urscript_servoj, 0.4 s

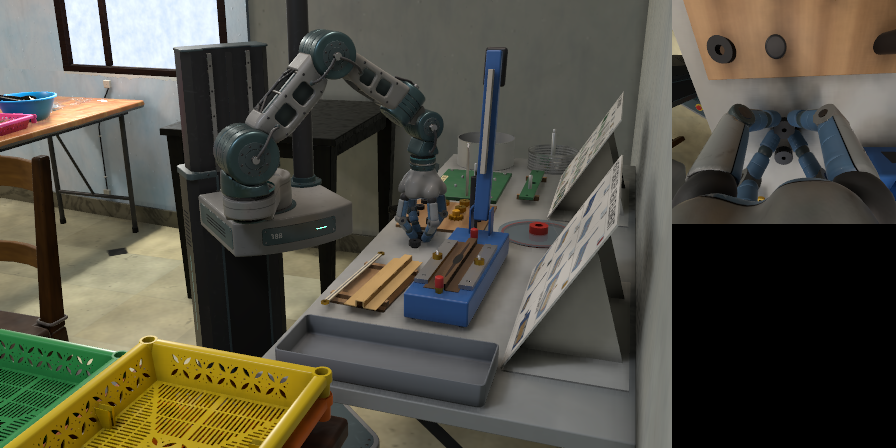R joints 30 -117 37 96 0 46 93, 224 335 18, -1 0 -100, 99 -10 -1, 21, tips 0 -19 157, 19 0 158, 0 21 157, -20 0 157. Torso joints 532. Base. Camera 1571 -578 613, -84 43 -33, 46 89 -2
servoj([0.5308, -2.0462, 0.6477, 1.6834, -0.0075, 0.8086, 1.6239])
rq_move(222)
set_thumb([0.000, -0.019, 0.157])
set_index([0.019, 0.000, 0.158])
set_middle([0.000, 0.021, 0.157])
set_ring([-0.020, 0.000, 0.157])
set_torso([0.532])
set_base([0.000, 0.000, 0.0000])

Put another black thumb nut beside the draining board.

servoj([0.5306, -2.0455, 0.6478, 1.6833, -0.0081, 0.8086, 1.6230])
rq_move(210)
set_thumb([0.000, -0.024, 0.158])
set_index([0.024, 0.000, 0.158])
set_middle([0.000, 0.026, 0.158])
set_ring([-0.025, 0.000, 0.157])
set_base([0.000, 0.000, 0.0003])
